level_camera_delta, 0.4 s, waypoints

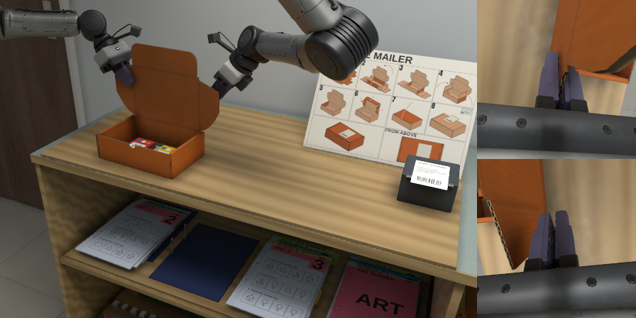R -46 417 1165, -56 79 26, 41 -1 91, 4. L -292 419 1247, 56 79 -25, -42 1 -91, 3. Base. Camera 1404, 1 47 88, 100 -2 0

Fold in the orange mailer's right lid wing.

R542504506500500500546 L506488497498500495523 B500500500
